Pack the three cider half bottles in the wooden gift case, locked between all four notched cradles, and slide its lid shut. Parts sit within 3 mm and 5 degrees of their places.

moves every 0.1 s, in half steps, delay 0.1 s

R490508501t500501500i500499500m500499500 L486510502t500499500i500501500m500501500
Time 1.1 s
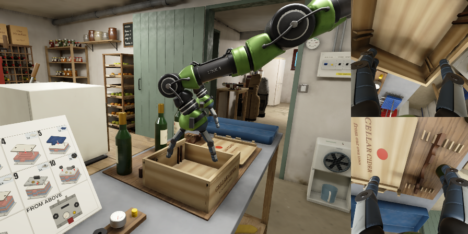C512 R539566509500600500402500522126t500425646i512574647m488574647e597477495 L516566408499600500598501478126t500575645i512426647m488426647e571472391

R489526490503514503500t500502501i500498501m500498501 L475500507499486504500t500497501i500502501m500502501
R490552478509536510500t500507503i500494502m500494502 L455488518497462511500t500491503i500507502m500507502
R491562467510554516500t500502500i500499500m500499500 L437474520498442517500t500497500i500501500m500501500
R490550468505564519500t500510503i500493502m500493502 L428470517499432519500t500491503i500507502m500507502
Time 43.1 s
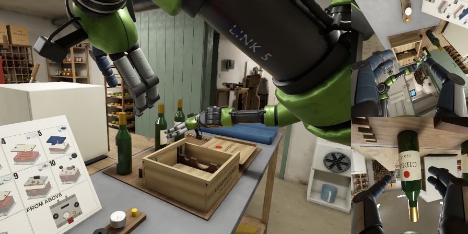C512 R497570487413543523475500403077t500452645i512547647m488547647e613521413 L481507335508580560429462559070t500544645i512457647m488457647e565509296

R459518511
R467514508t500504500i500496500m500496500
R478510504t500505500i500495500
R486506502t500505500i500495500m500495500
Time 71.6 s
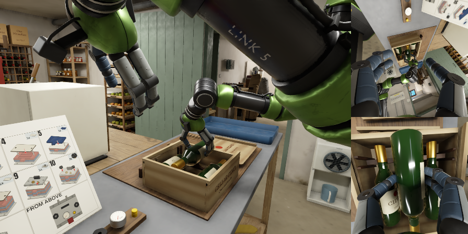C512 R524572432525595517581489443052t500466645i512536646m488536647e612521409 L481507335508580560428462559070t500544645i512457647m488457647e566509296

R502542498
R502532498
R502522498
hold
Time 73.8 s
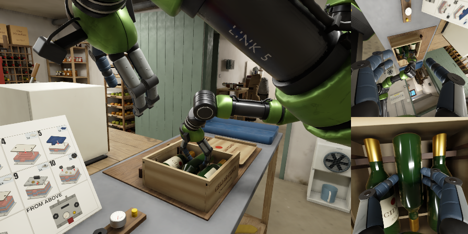C512 R524580432524596517582490443047t500468645i512531646m488534647e612521409 L481507335508580560428462559070t500544645i512457647m488457647e566509296

R504502500
Rt500501500m500499500
Rt500499500i500501500m500501500
Rt500498500i500502500m500503500
Rt500496500i500504500m500504500
Rt500495500i500505500m500505500
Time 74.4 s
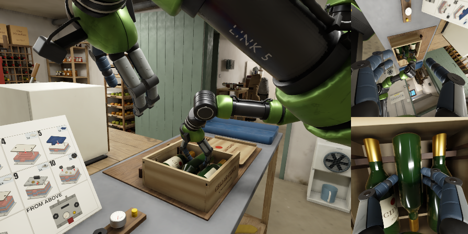C512 R524580432524596517582490443049t500467645i512532646m488535647e612521409 L481507335508580560429462559070t500544645i512457647m488457647e566509296

Rt500493500i500506500
Rt500495500m500502500
Ri500503501
Rt500499500i500502501
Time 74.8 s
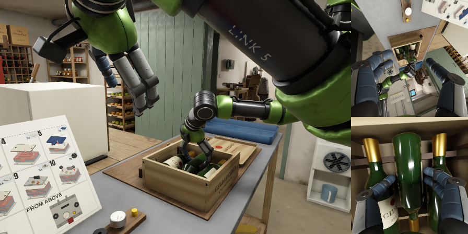C512 R524580432524595517582490443060t500460645i512537646m488539647e612521409 L481507335508580560429462559070t500544645i512457647m488457647e566509296

R500496500
R500482502
R498460502
R498438504
R498424504
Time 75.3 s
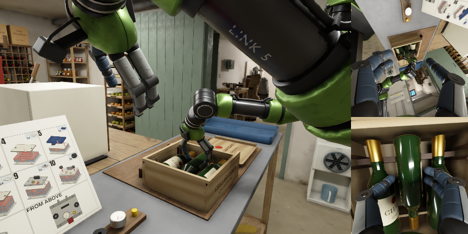C512 R524578432524596517582490443061t500460645i512539647m488539647e612521409 L481507335508580560428462559070t500544645i512457647m488457647e566509296

R498412504498500500500
R494406505496500500500t500503500i500497500m500497500
R467428510482504504500t500511500i500489500m500489500
R430464518465508508500t500512500i500488500m500488500
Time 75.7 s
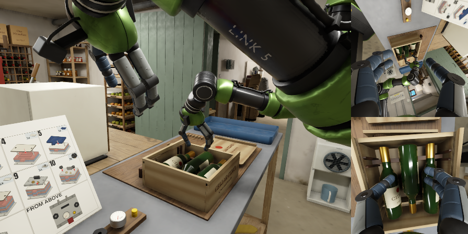C512 R523563432524596516582490443061t500460645i512538647m488538647e610521409 L481507335508580560429462559070t500544645i512457647m488457647e566509296

R391496529453510511500t500512500i500488500m500488500
R363510536449510514500t500512500i500487500m500488500
R351522537449510516500t500503499i500497499m500498499
R353532537450510518500t500501500i500498500m500498500
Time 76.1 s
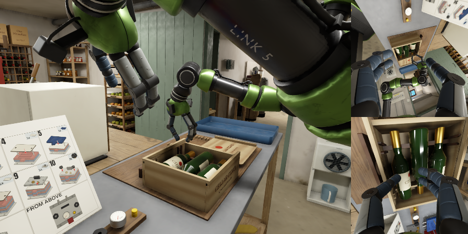C512 R506560436519598492580480443032t500475645i512524647m488525647e594518414 L481507335508580560428462559070t500544645i512457647m488457647e565509296

R379552530452510518500t500501500i500499500m500499500
R410568520454512517500t500503500i500497500m500497500
R451560510467510514500t500504500i500496500m500495500
R480534504t500502500m500498500
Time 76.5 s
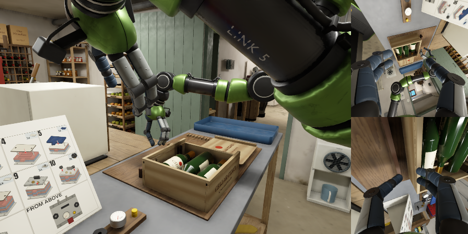C512 R483568441509592462579470446027t500477645i512521647m488522646e575508424 L481507335508580560428462559070t500544645i512457647m488457647e566510296

hold
R502502498t500502500i500498500m500499500
Rt500501500i500499500
Rt500502500i500498500m500498500
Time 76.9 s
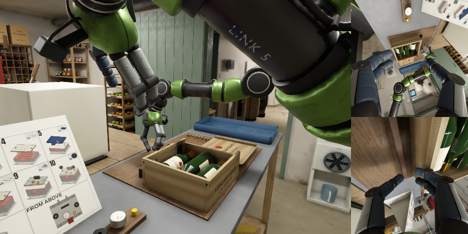C512 R480572441504589455578469446022t500480645i512519647m488520646e572506427 L481507335508580560429462559070t500544645i512457647m488457647e566510296

Rt500500501i500501500m500499500
R502500500i500501500
R502510500t500499500i500501500
R502522498
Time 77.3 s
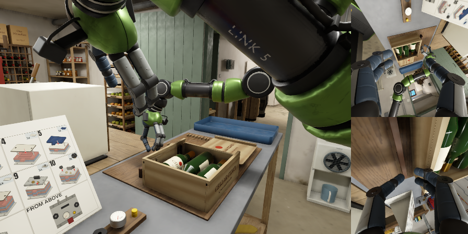C512 R480573441504589455578469446020t500481646i512518647m488518646e572506427 L481507335508580560428462559070t500544645i512457647m488457647e566509296

R502530498
R500534498
R500526500
hold
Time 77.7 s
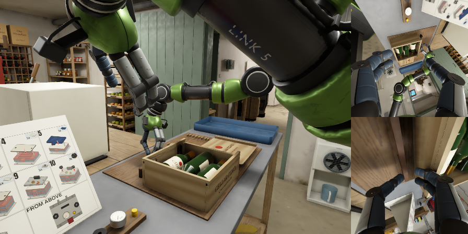C512 R480578441504589455578469446021t500480645i512518647m488518646e571506427 L481507335508580560429462559070t500544645i512457647m488457647e566509296

hold
hold
R506522497
R506544497500498500500
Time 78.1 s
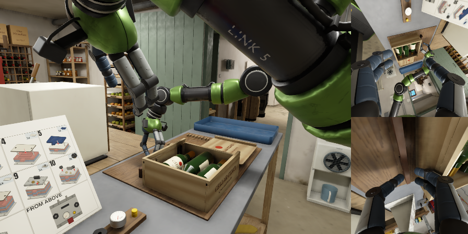C512 R480579441504589455578469446021t500480645i512518647m488518646e571505427 L481507335508580560429462559070t500544645i512457647m488457647e566509296

R506556497
R502548500t500504500i500496500m500496500
R504534500t500505500i500495500
R504518500i500495500m500495500
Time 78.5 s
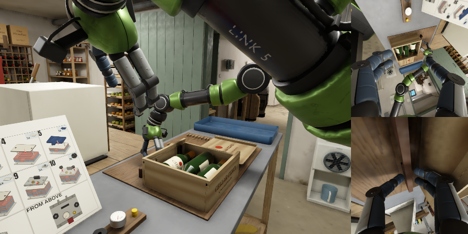C512 R480588441505589455579469447019t500481645i512518647m488518646e568503428 L481507335508580560428462559070t500544645i512457647m488457647e566509296

Rt500505500i500495500m500495500
R502500500t500499500i500495500m500501500
Rt500499500i500495500m500501500
Rt500504499i500498499m500497499
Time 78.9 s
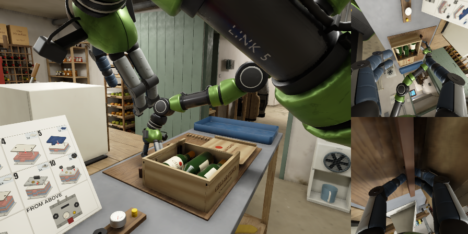C512 R480590441505589455579469447011t500485646i512512647m488514647e567502429 L481507335508580560429462559070t500544645i512457647m488457647e566509296

Rt500511496i500495497m500492497
Rt500516494i500491496m500488496
Rt500515494i500489495m500488496
Rt500514494i500488495
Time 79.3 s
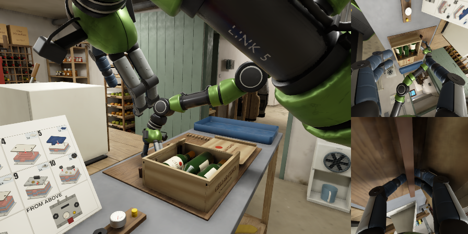C512 R480591441505589455579469446008t500487645i512512647m488513646e567502429 L481507335508580560428462559070t500544645i512457647m488457647e566509296

hold
R504496498
hold
hold
hold
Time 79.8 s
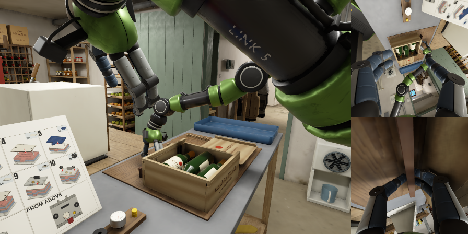C512 R480591441505589455579469446008t500487645i512512646m488513646e567502428 L481507335508580560429462559070t500544645i512457647m488457647e566509296

R502468500
R502438502504502500500
R499404512516510498500
R503388524528522497500
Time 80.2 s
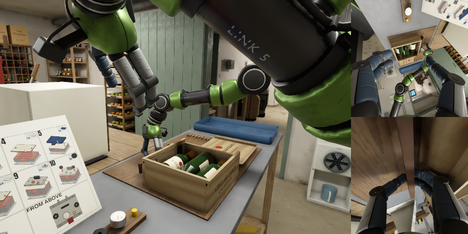C512 R480584441504590457578470445008t500487645i512512646m488513646e569504428 L481507336508580560428462559070t500544645i512457647m488457647e566509296

R520380532536540496500
R546384531536558498500
R573406522530572501500
R592430510523582505500
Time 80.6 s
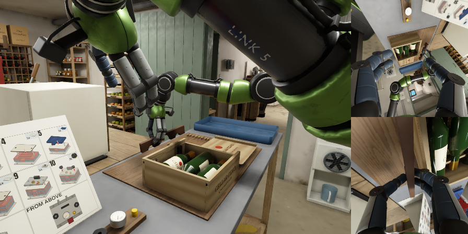C512 R484564447497597475560482422008t500487645i512511646m488513646e578510422 L481507335508580560428462559070t500544645i512457647m488457647e566509296

R603456500517586510500
R606472496514586513500
R608486494512586515500
R606494492512586515500
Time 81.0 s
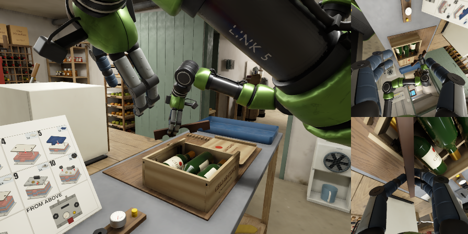C512 R501556448481598491515494401008t500487645i512512646m488513646e594518415 L481507335508580560429462559070t500544645i512457647m488457647e566509296

R600508491512586515500
R590518492512584515500
R568526492510574513500
R544526495507560509500
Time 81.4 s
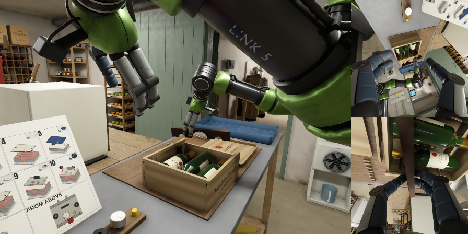C512 R518558447472595510464499407007t500487645i512512646m488513646e609521411 L481507335508580560429462559070t500544645i512457647m488457647e566509296

R524520497505540506500
R512512499502522502500
R506506499
hold
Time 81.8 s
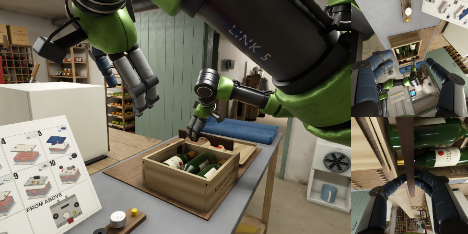C512 R522561446472594520443500418007t500487645i512512646m488513646e612521410 L481507335508580560428462559070t500544645i512457647m488457647e565509296

hold
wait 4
R500500502
hold
hold
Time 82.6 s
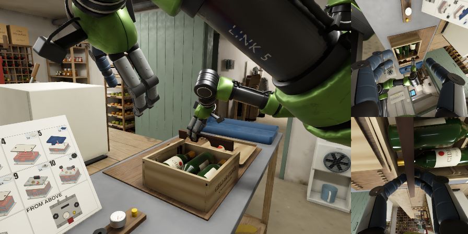C512 R522561446472594520443500418007t500487645i512512646m488513646e612521410 L481507335508580560428462559070t500544645i512457647m488457647e566509296

hold
R502500500488500501500
R502504502476500501500
R502504504466500502500
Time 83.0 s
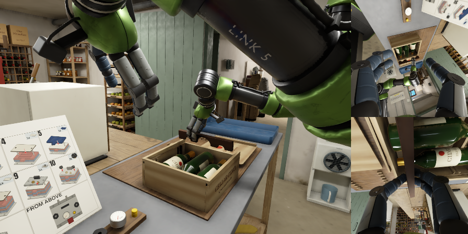C512 R522561446472594518443499418007t500487645i512512646m488513646e612521410 L481507335508580560429462559070t500544645i512457647m488457647e566509296

R502506504466500502500
R504516502476500501500
R502526502
R502532500
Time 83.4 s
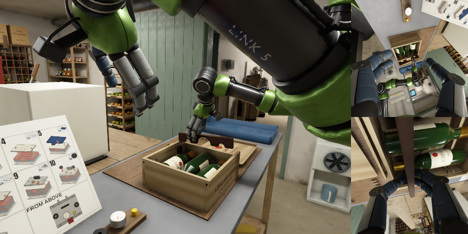C512 R522563447471596500443483420007t500487645i512511646m488513646e610521411 L481507335508580560429462559070t500544645i512457647m488457647e566509296

R502530500
R500522500
R498512502500500502500
R498506502503500506500
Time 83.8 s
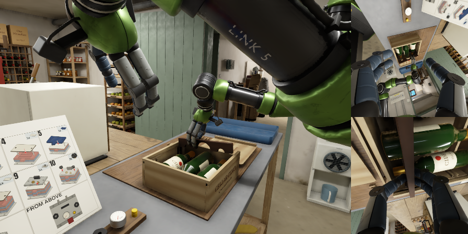C512 R522569447472596499443482420007t500487645i512511646m488513646e611521411 L481507335508580560429462559070t500544645i512457647m488457647e566509296

R500504502505500509500
R502508500510500513500
R502512500510500515500
R502518500510500513500t500513495m500488495
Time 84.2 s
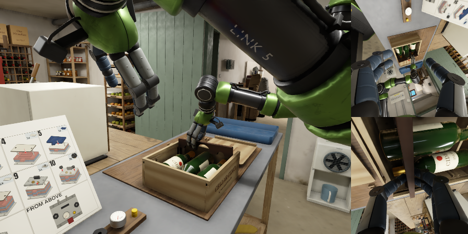C512 R522570447467595501444481419007t500487645i512512646m488513646e613521410 L481507335508580560429462559070t500544645i512457647m488457647e565509296

R504524500
R502526500503500506500
R500524500
R500516500
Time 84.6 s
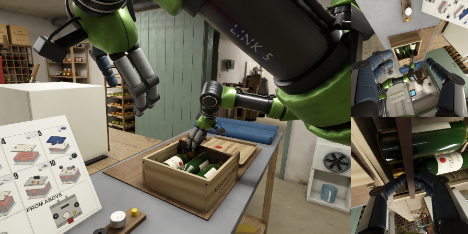C512 R522574446462592505445482419007t500487645i512511646m488512646e617522409 L481507335508580560429462559070t500544645i512457647m488457647e565509296

hold
hold
hold
R500502502500500498500
R498506502499500494500
